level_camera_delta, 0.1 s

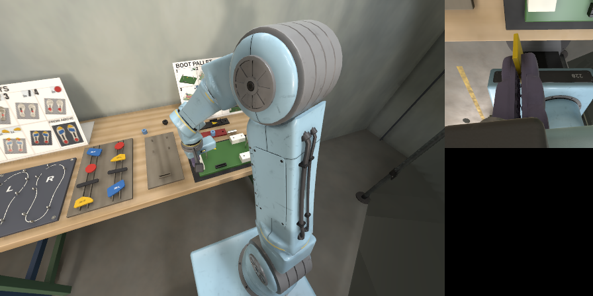R -97 489 388, 0 100 -1, 85 1 52, 2. Camera 1448, 0 73 69, 100 0 0

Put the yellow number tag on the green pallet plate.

R525508513501457500498
